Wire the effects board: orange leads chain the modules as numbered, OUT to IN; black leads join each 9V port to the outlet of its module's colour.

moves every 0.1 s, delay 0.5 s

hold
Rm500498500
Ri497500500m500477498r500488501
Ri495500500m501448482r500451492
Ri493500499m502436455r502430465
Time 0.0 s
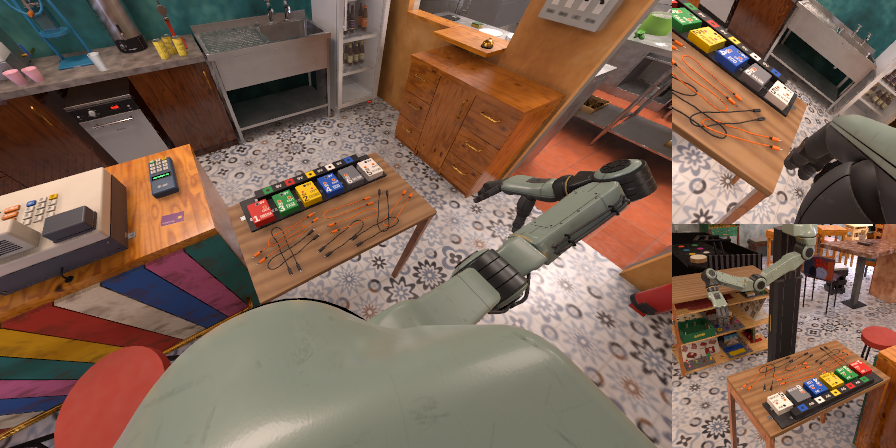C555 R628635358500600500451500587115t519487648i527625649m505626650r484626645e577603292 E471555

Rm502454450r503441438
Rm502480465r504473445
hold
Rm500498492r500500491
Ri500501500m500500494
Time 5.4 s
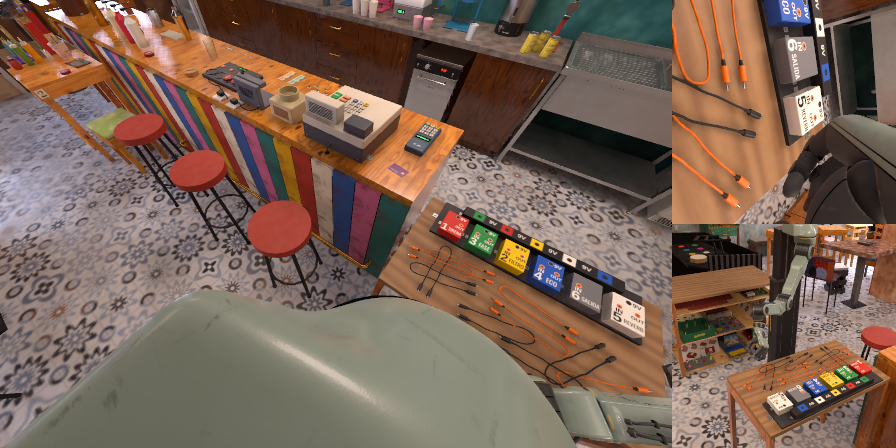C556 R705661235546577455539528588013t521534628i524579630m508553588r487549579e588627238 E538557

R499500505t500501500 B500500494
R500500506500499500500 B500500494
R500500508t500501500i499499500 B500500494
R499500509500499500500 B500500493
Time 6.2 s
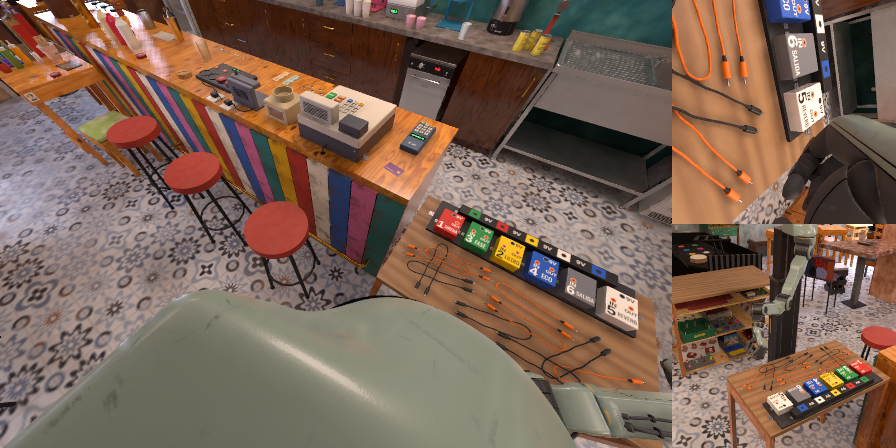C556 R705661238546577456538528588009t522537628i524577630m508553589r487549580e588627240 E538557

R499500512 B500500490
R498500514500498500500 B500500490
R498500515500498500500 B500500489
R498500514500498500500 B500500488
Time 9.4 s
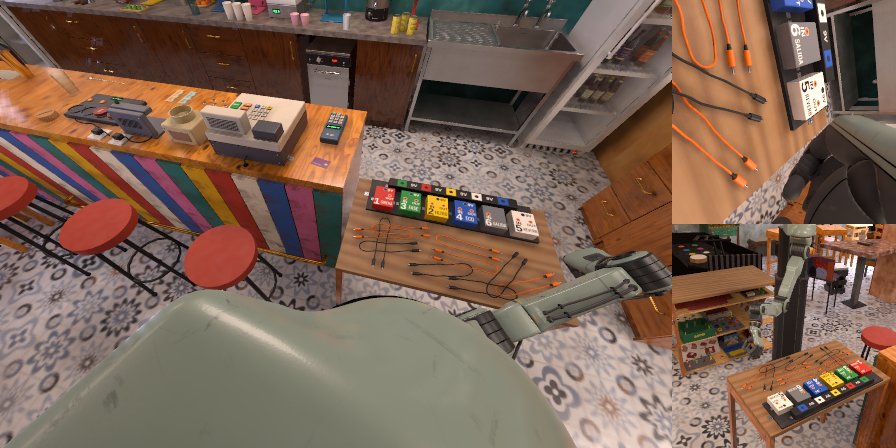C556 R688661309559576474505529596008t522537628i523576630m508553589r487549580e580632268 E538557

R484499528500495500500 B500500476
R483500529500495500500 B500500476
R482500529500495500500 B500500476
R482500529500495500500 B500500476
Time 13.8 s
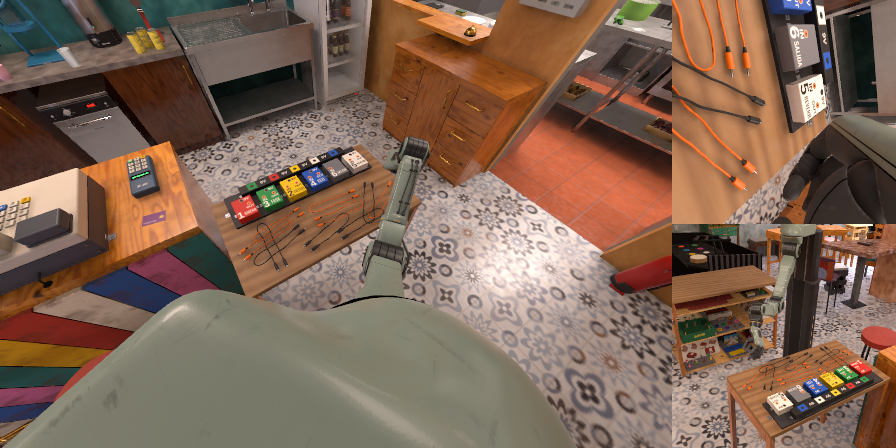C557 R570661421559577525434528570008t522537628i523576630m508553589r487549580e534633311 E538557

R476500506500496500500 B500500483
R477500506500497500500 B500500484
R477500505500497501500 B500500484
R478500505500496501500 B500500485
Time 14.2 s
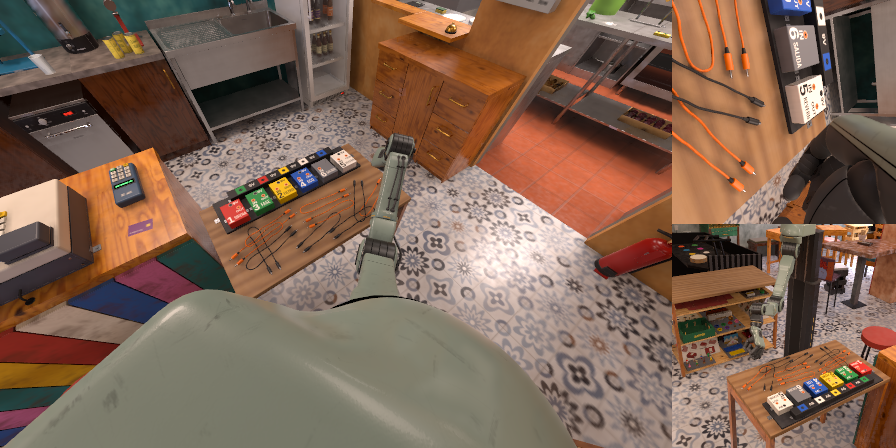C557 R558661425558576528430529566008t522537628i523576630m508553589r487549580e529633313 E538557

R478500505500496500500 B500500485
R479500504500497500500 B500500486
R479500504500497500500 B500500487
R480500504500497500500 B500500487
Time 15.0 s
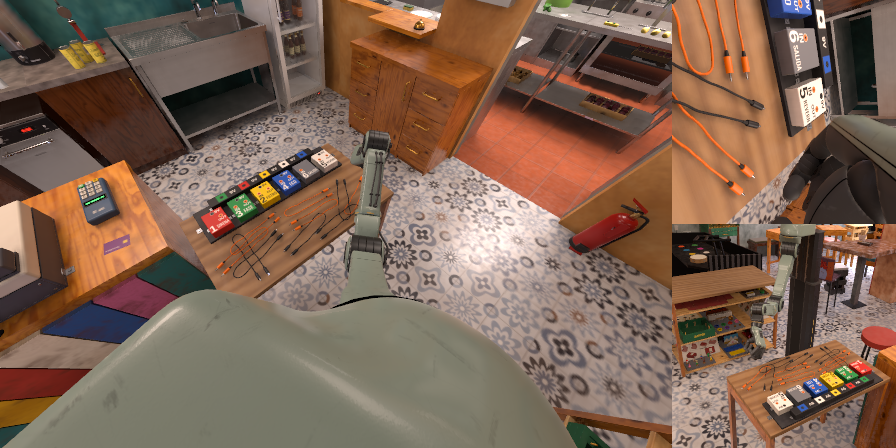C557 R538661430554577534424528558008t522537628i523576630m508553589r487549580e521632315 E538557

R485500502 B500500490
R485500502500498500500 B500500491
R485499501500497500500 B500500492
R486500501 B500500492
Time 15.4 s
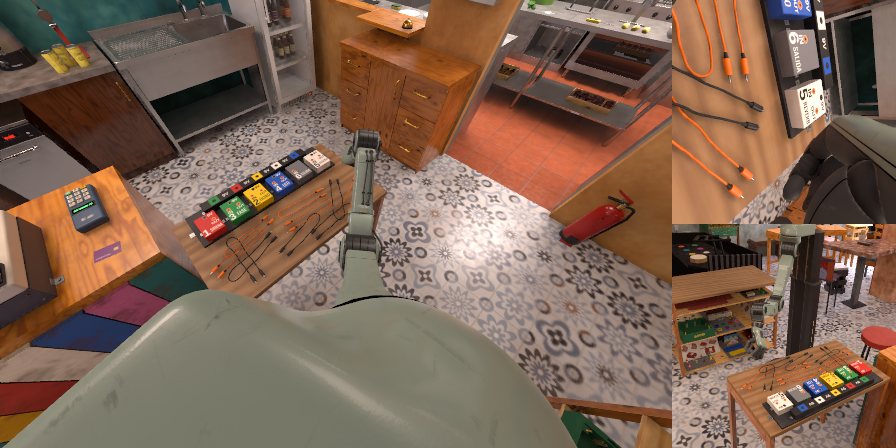C557 R529661431553577536422529555008t522537628i523576630m508553589r487549580e518632316 E538557

R488500501500499500500 B500500492
R490500501500498500500 B500500493
R490500501 B500500494
R490500501500499501500 B500500494
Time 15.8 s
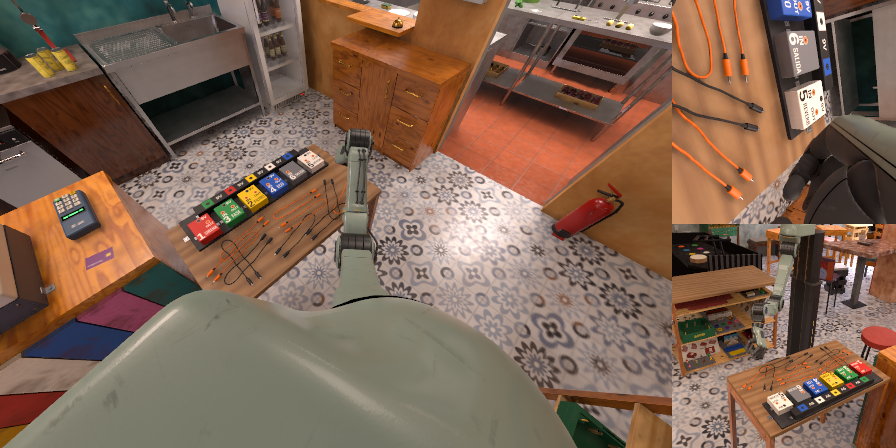C557 R522661432552577538420529552008t522537628i523576630m508553589r487549580e515631317 E538557

R491500501500499501500 B500500495
R492500500500498500500 B500500496
R492500500 B500500497
R494500500 B500500497
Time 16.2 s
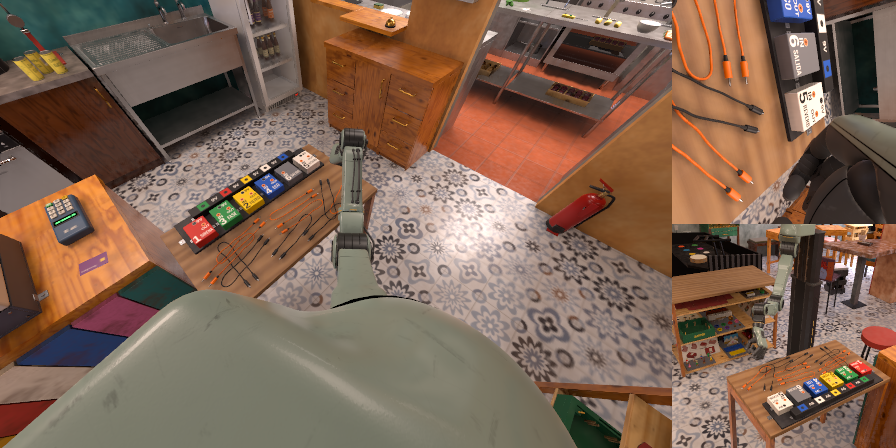C557 R517661433551577539418529550008t522537628i523576630m508553589r487549580e513631317 E538557

R496499500 B500500497
R496499500501499500500
R496500500
hold
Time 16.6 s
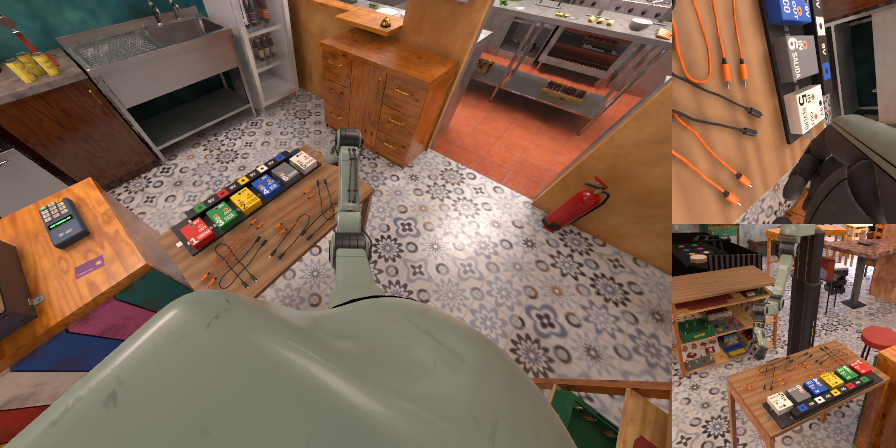C557 R513661433550577540417529548008t522537628i523576630m508553589r487549580e511631317 E538557

hold
R501500499 B501500500
R501500498 B502500500
R500500498 B503500500
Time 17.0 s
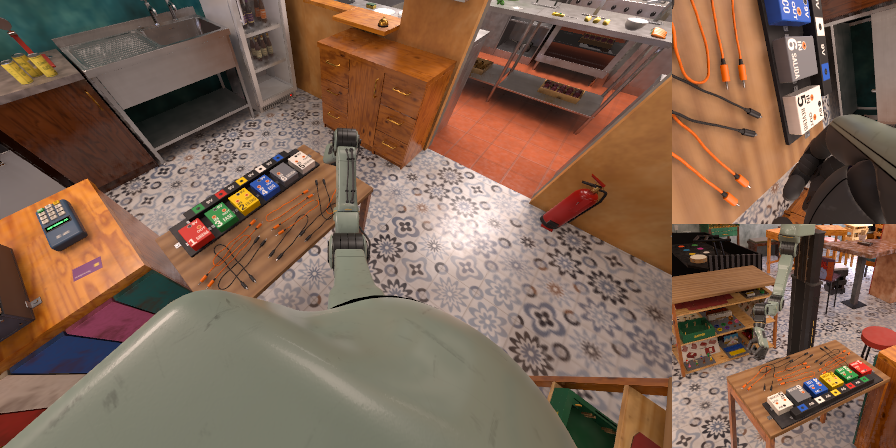C557 R511661433549576541417528547008t522537628i523576630m508553589r487549580e511631317 E538557

R499500498 B503500500
R498500497 B503500500
R497499497 B504500500
R497499496 B505500500
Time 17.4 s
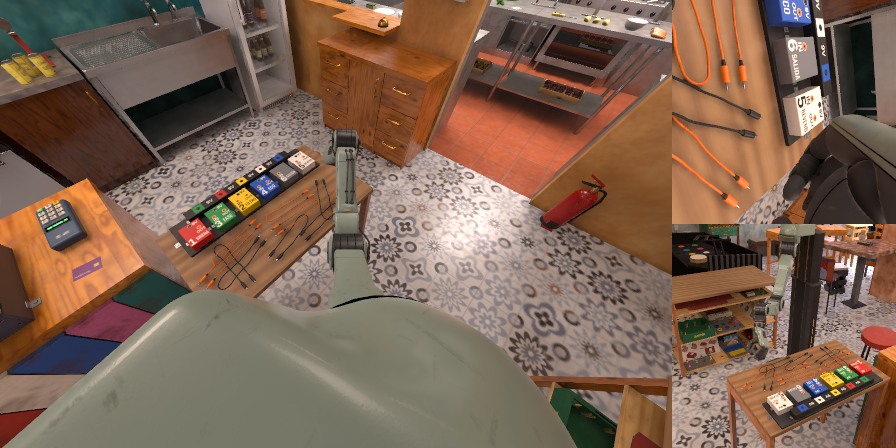C557 R511661433549576542417528547008t522537628i523576630m508553589r487549580e510631317 E538557

R497501496 B505500500
R497501495 B506500500
R496500495 B507500500
R496500494 B507500500
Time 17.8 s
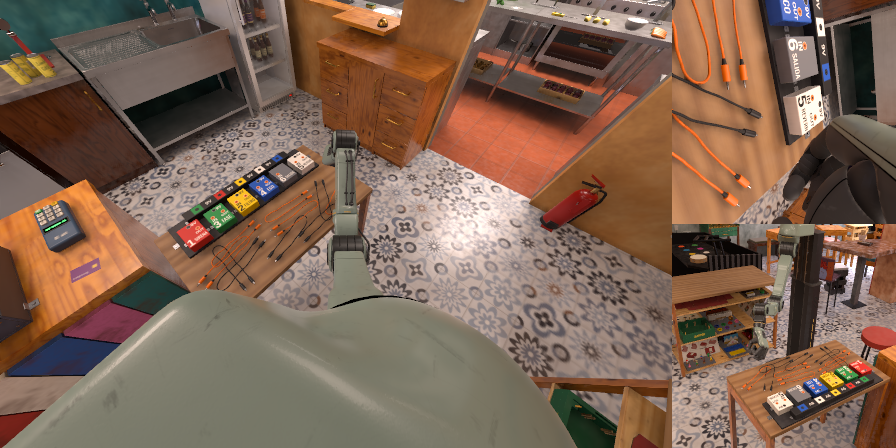C557 R510661432549576542417528547008t522537628i523576630m508553589r487549580e510632316 E538557

R496500494 B507500500
R495499494 B508500500
R495500493 B509500500
R495500493 B510500500
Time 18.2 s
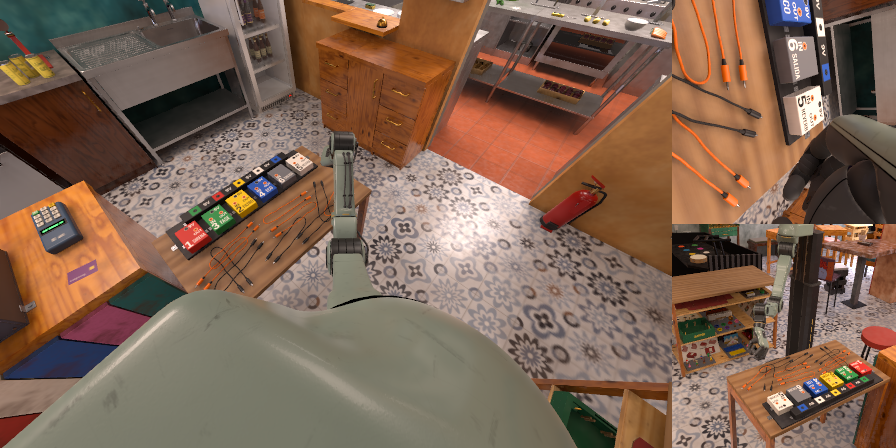C557 R509661430549576542417528547008t522537628i523576630m508553589r487549580e509634314 E538557

R494500493 B510500500
R494500492 B510500500
R494500491 B511500500
R493500491 B511500500
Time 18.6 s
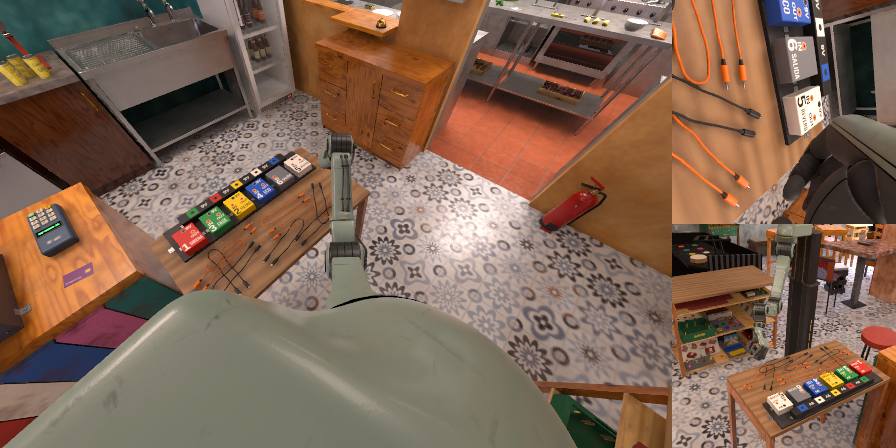C556 R507661427549576542417528547008t522537628i523576630m508553589r487549580e508635312 E538557

R493500491 B512500500
R493501490 B512500500
R492500490 B513500500
R492499490 B513500500
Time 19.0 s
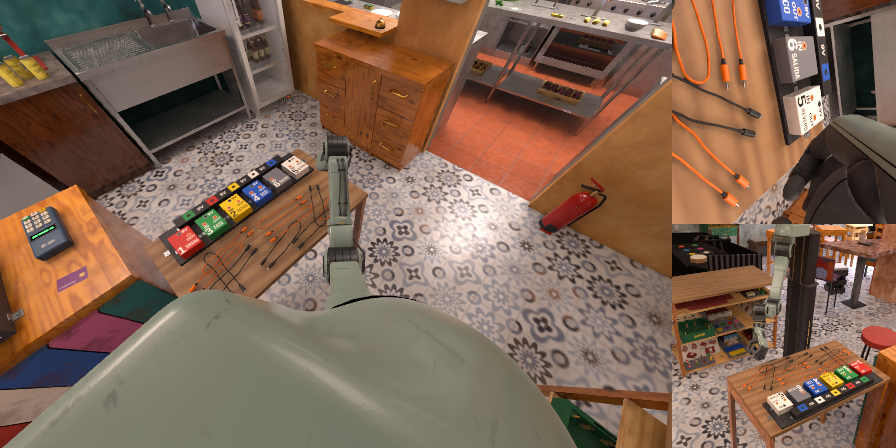C557 R504661423549576542417528547008t522537628i523576630m508553589r487549580e507638309 E538557

R492500490 B514500500
R492501489 B514500500
R492500489 B514500500
R491500489 B514500500
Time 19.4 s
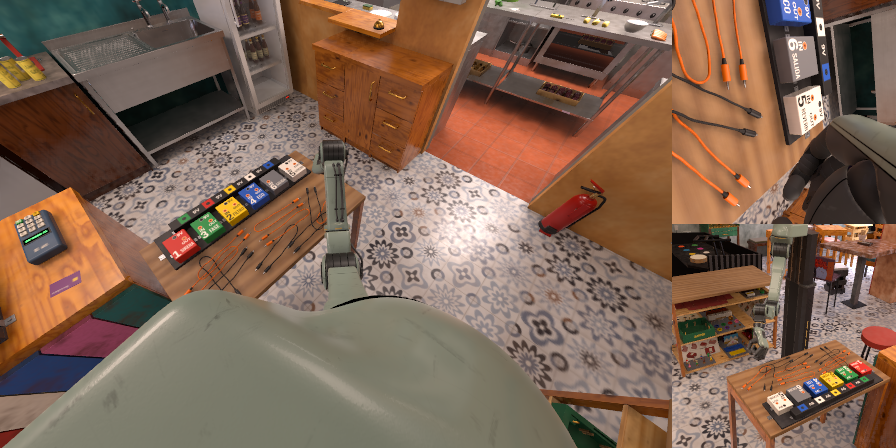C557 R501661419549576542416528547008t522537628i523576630m508553589r487549580e506640306 E538557

R491500488 B515500500
R491500488 B515500500
R491500488 B516500500
R491500487 B516500500
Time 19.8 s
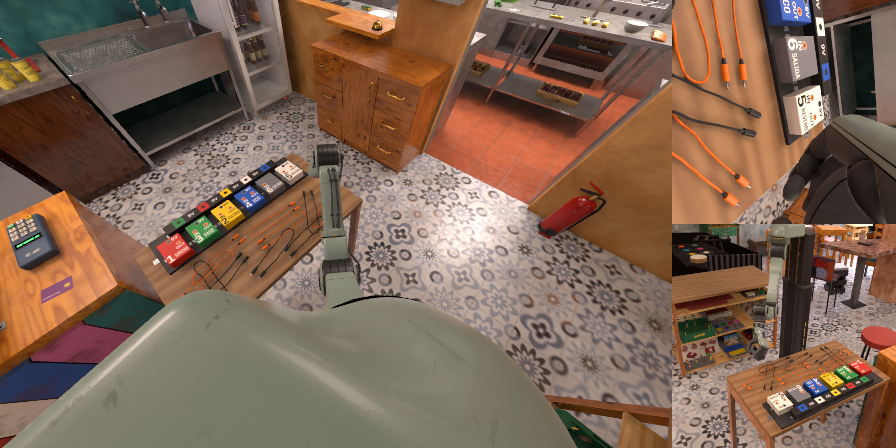C557 R497661414549576542416528547008t522537628i523576630m508553589r487549580e504643303 E538557

R491500488 B516500500
R490500488 B516500500
R489500487 B517500500
R490500487 B517500500
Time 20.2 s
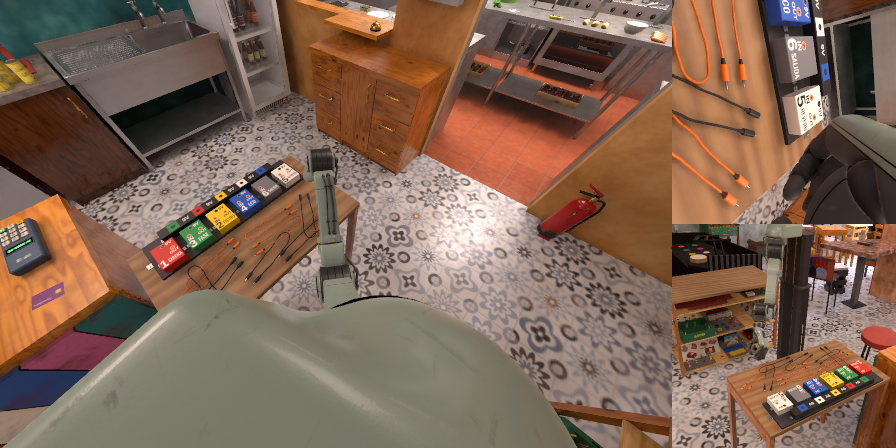C557 R493661409549576542416528547008t522537628i523576630m508553589r487549580e503645299 E538557

R491500487 B517500500
R491500487 B517500500
R490500486 B517500500
R489500486 B517500500
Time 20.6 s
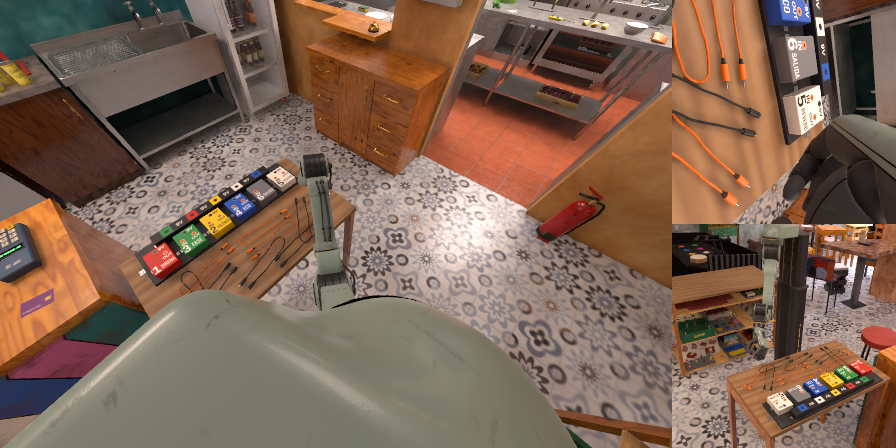C557 R489661403549576542416528547008t522537628i523576630m508553589r487549580e501647295 E538557

R489500487 B517500500
R490500487 B517500500
R490500486 B517500500
R490500486 B517500501
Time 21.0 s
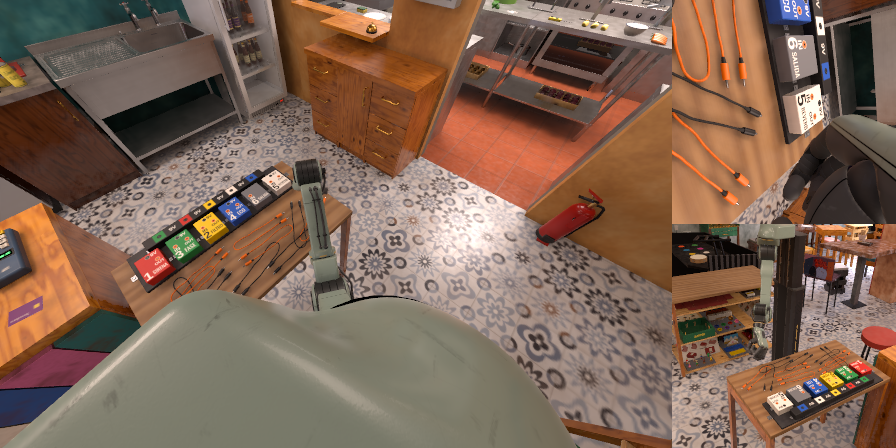C557 R485661397549576542417528547008t522537628i523576630m508553589r487549580e500649291 E538557

R490500487 B517500501
R490500487 B518500500
R490500487 B517500500
R490500487 B517500500
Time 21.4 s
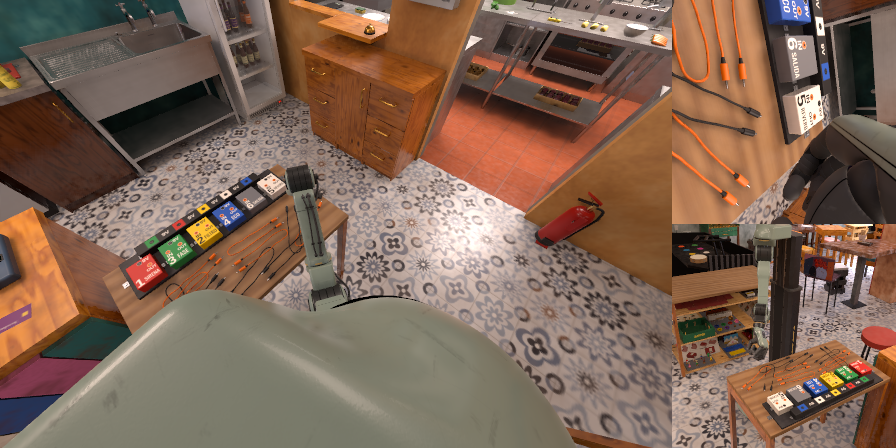C557 R480661391549576542417528547008t522537628i523576630m508553589r487549580e498651287 E538557

R490500487 B517500500
R489500486 B517500500
R490500487 B517500500
R490500487 B517500500
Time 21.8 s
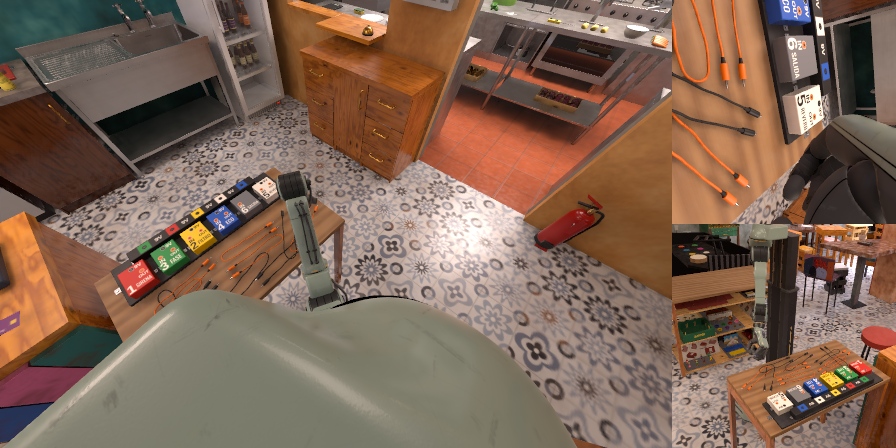C557 R475661385549576542417528547008t522537628i523576630m508553589r487549580e497653283 E538557

R491500487 B516500500
R491500487 B516500500
R490500488 B516500500
R490500488 B516500500
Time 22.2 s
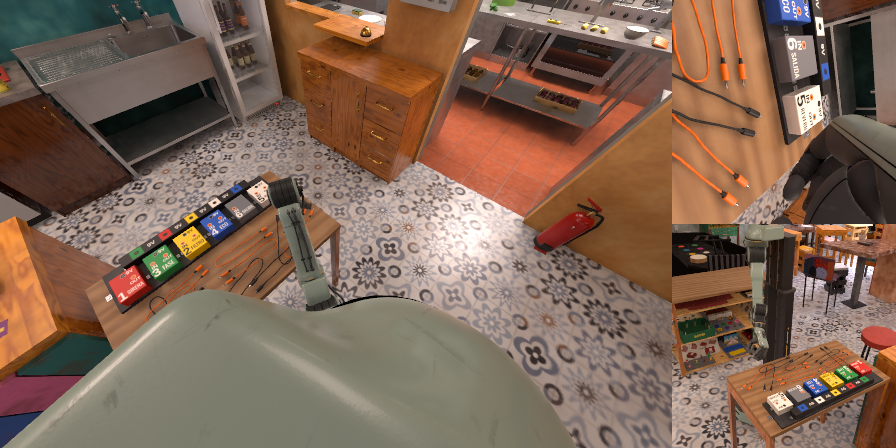C557 R471661379549576542417528547008t522537628i523576630m508553589r487549580e496654279 E538557

R491500488 B515500500
R491500488 B515500500
R491500488 B515500500
R492500489 B514500500
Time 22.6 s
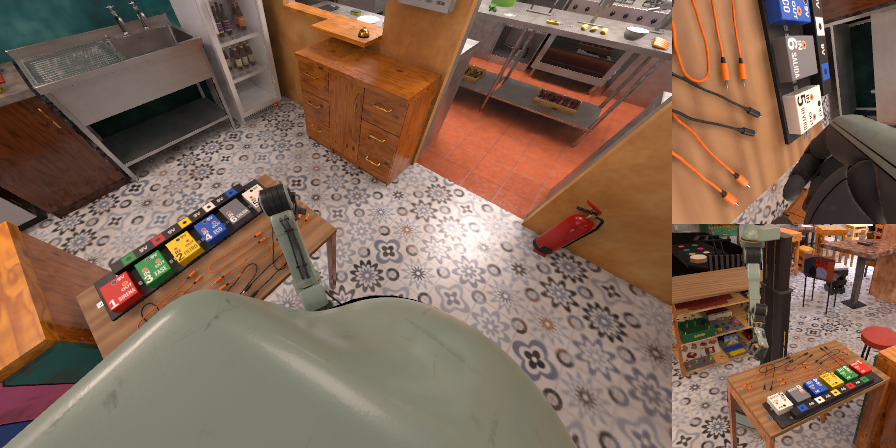C556 R467661374549576542417528547008t522537628i523576630m508553589r487549580e495656276 E538557

R492500490 B514500500
R492500490 B514500500
R492500490 B513500500
R493500490 B512500500
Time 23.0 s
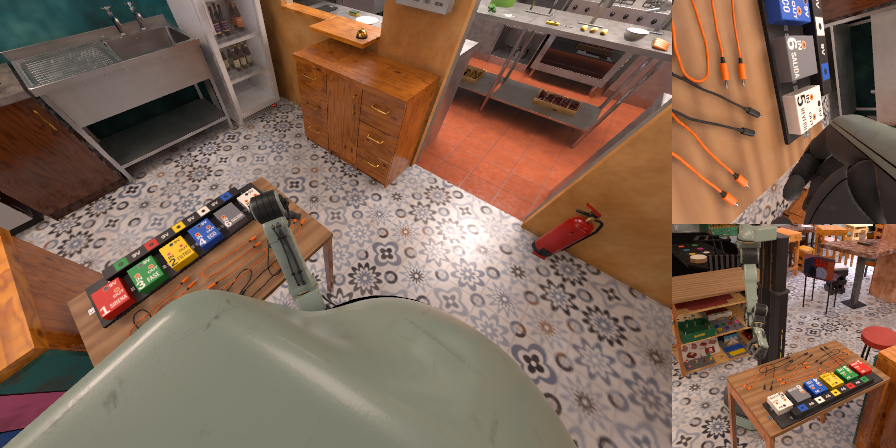C557 R462661368549576542417528547008t522537628i523576630m508553589r487549580e494656273 E538557

R493500490 B512500500
R492500490 B512500500
R493500491 B512500500
R494500491 B511500500
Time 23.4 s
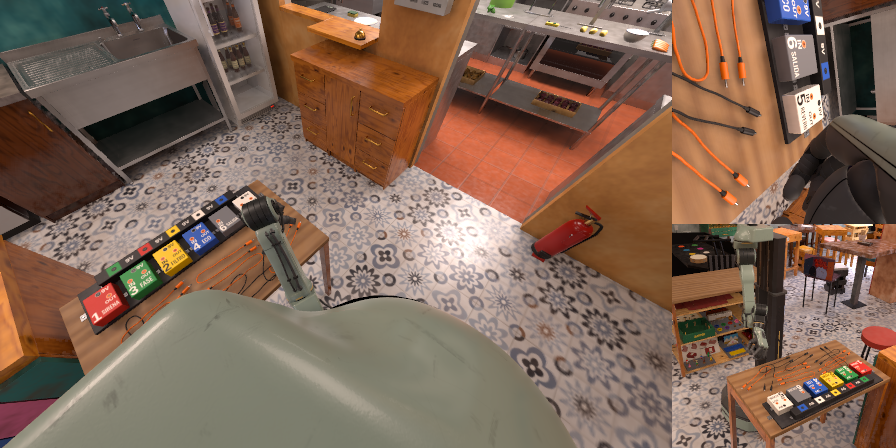C557 R459661364549576542417528547008t522537628i523576630m508553589r487549580e494657271 E538557

R494500492 B510500500
R494500492 B510500500
R494500492 B510500500
R495500494 B509500500
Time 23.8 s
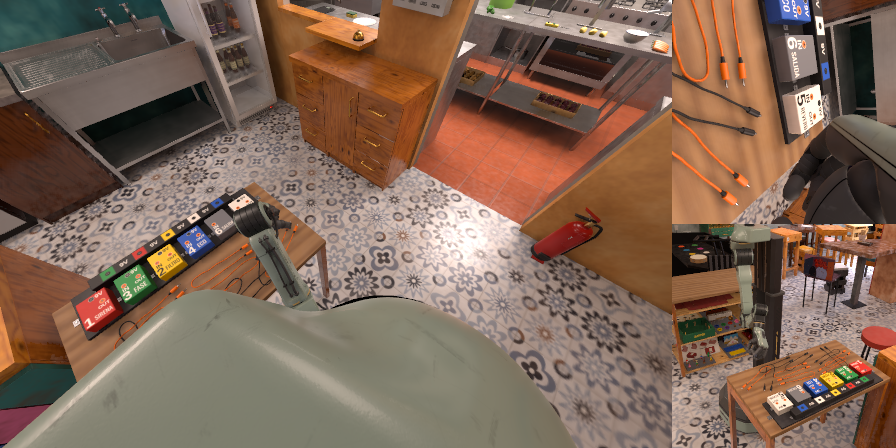C557 R456661359549576542417528547008t522537628i523576630m508553589r487549580e493657269 E538557

R495500494 B508500500
R495499493 B508500500
R496499494 B507500500
R496500495 B506500500
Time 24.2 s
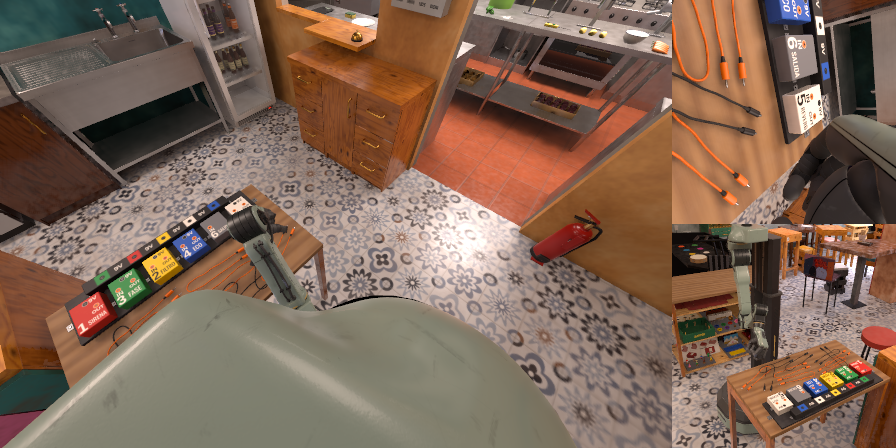C556 R453661356549576542417528547008t522537628i523576630m508553589r487549580e493658267 E538557

R496500495 B506500500
R497500496 B506500500
R498500497 B505500500
R498500497 B504500500
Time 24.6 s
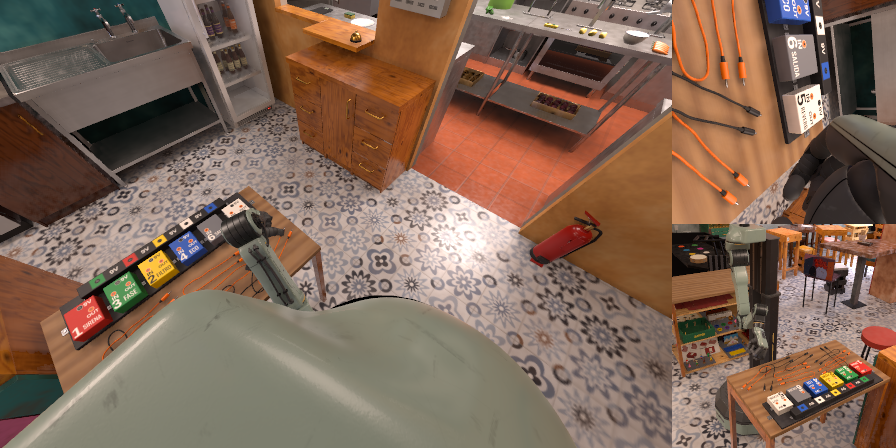C557 R451661353549576542417528547008t522537628i523576630m508553589r487549580e492658266 E538557

R498500497 B504500500
R498500497 B503500500
R498500498 B502500500
B502500500
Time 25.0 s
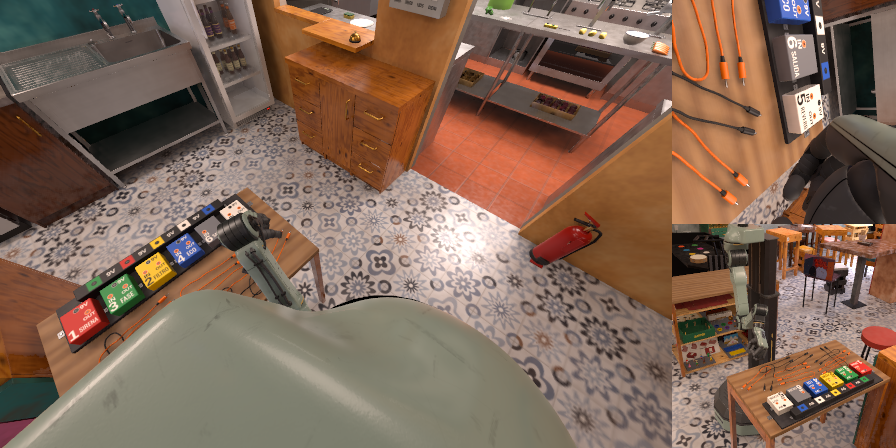C557 R449661351549576542417528547008t522537628i523576630m508553589r487549580e492658265 E538557

R499500499
R500500499
R499500498
R499500497 B500500501
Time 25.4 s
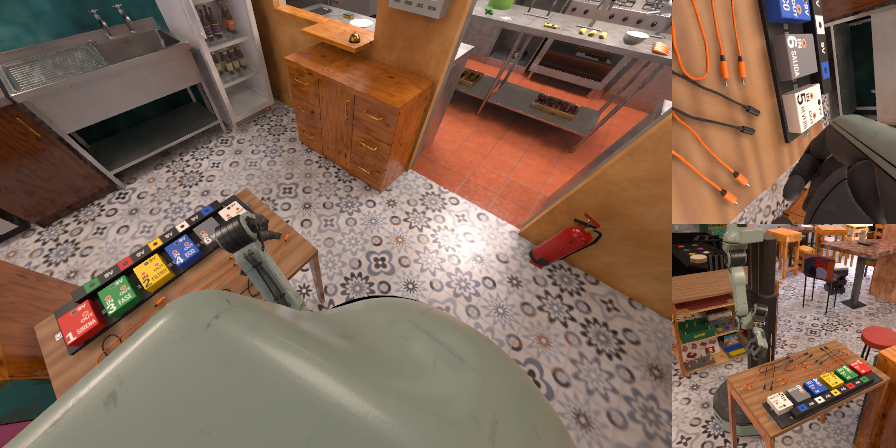C557 R448661350549576542417528547008t522537628i523576630m508553589r487549580e492658265 E538557

R499500497500501500500 B500500502
R500500499 B500500503
R502500500 B500500504
R503500501 B500500505
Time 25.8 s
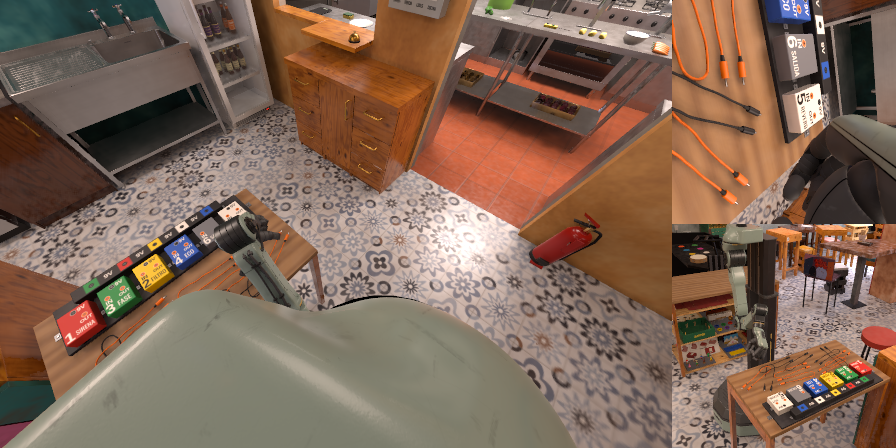C557 R448661349549576541417528547008t522537628i523576630m508553589r487549580e492658264 E538557

R503500501 B500500505
R503500502500501500500 B500500506
R504500502 B500500507
R505499502500501500500 B500500508
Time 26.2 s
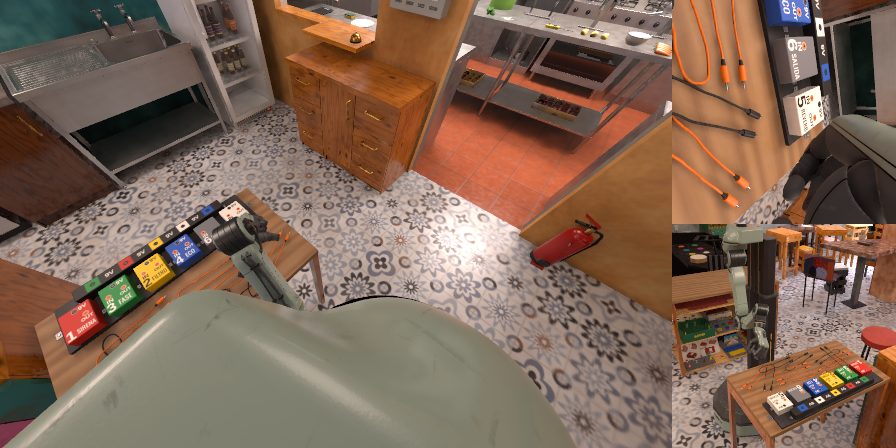C557 R448661348550576541417528548008t522537628i523576630m508553589r487549580e492658264 E538557

R506500502500502500500 B500500509
R507500502 B500500509
R507500503500502500500 B500500510
R508500503500502500500 B500500511
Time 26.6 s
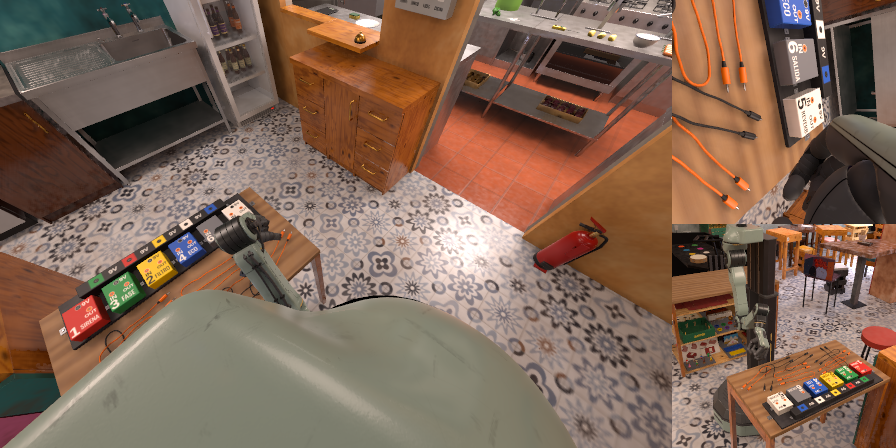C557 R449661349550576541417528549008t522537628i523576630m508553589r487549580e492658264 E538557

R508500503500502500500 B500500512
R509500503500502500500 B500500512
R510499504500502500500 B500500513
R511499504500502500500 B500500514
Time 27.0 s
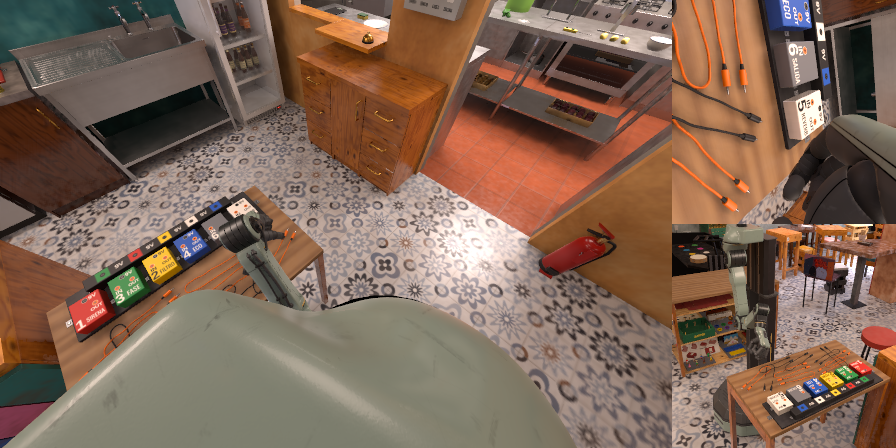C557 R452661350551577540418528550008t522537628i523576630m508553589r487549580e493659264 E538557

R511500504500503500500 B500500515
R511500504500503500500 B500500515
R512500504500503500500 B500500516
R513500504500503500500 B500500517
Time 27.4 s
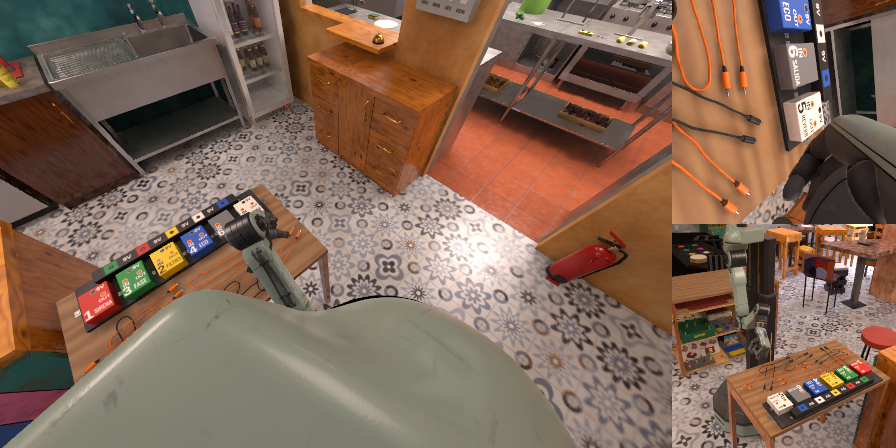C557 R456661351552577538420528553008t522537628i523576630m508553589r487549580e494659265 E538557

R514500504500503499500 B500500517
R514500504500503499500 B500500517
R515500504500504500500 B500500518
R516500504500504500500 B500500519
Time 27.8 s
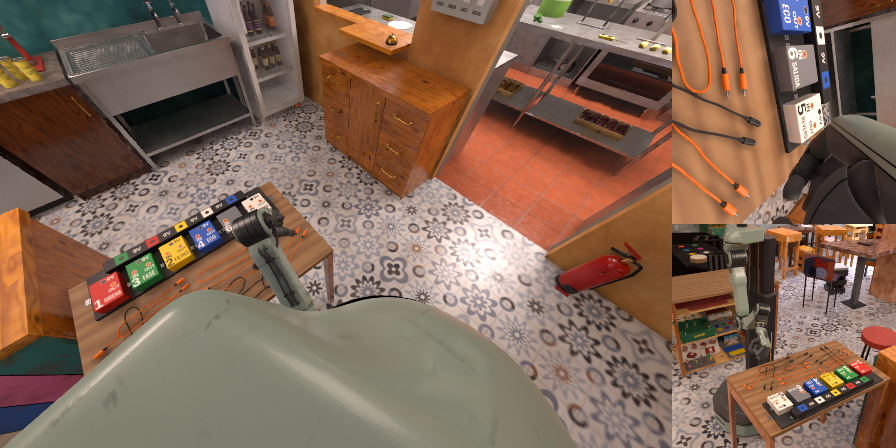C557 R461661353553577535422528556008t522537628i523576630m508553589r487549580e496659265 E538557

R516499503500503500500 B500500520
R516499503500504500500 B500500520
R517500503500504500500 B500500521
R518500504500504500500 B500500521
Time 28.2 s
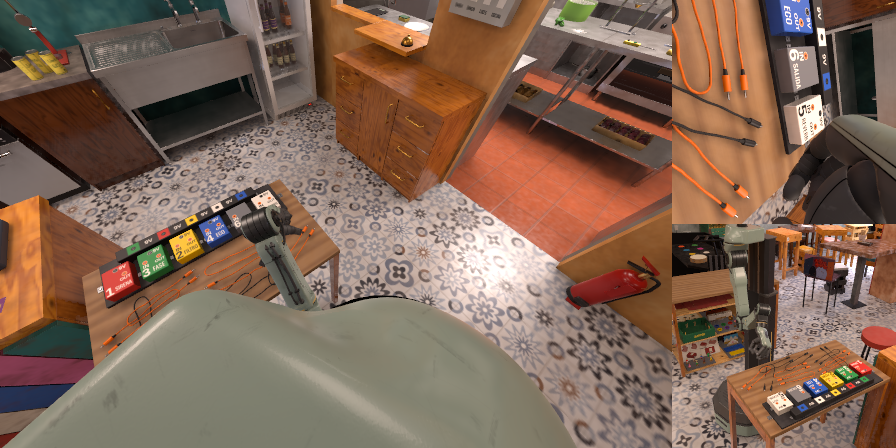C557 R467661355555577533425528560008t522537628i523576630m508553589r487549580e497659265 E538557

R518500503500504499500 B500500521
R519500503500504499500 B500500522
R519500503500504500500 B500500523
R519500502500505500500 B500500523
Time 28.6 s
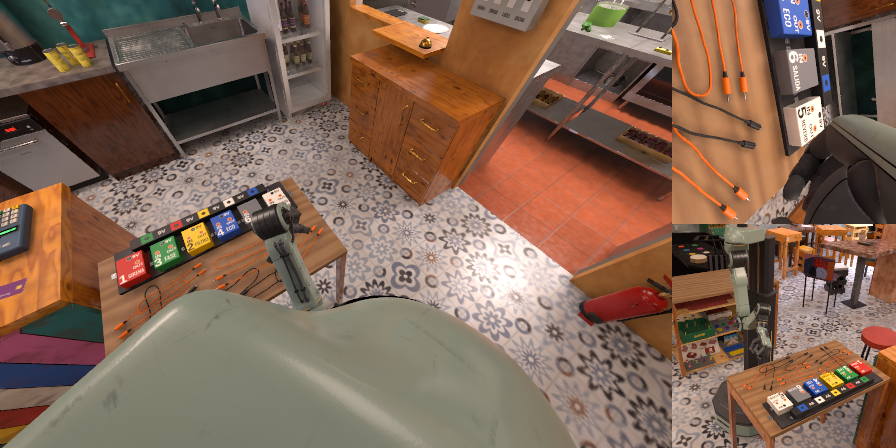C557 R474661356557577529429528564008t522537628i523576630m508553589r487549580e499659265 E538557

R520500502500505500500 B500500523
R521500502500504500500 B500500523
R521499502500504499500 B500500523
R521499501501505499500 B500500523
